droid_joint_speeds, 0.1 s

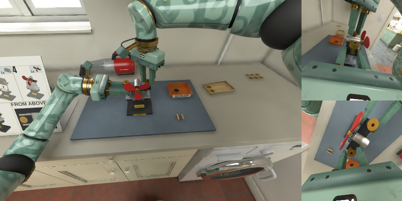R joints 122 9 -106 76 -96 102 -106, 519 -24 1089, 0 0 -100, 69 72 0, 31. L joints 46 28 -27 91 -91 82 -84, 519 65 1053, 1 -99 -14, -100 -1 1, 32. Torso joints 315. Base. Head -5 46. Camera 156 -6 1352, 69 -6 -72, -8 -100 0

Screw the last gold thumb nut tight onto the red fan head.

[0.06, 0.00, -0.07, 0.09, 0.00, -0.10, -2.10, 0.72, 0.00, 0.00, 0.00, 0.00, 0.00, 0.00, 0.00, 1.00, 0.000, 0.000, 0.000, 0.00, 0.00, 0.00]
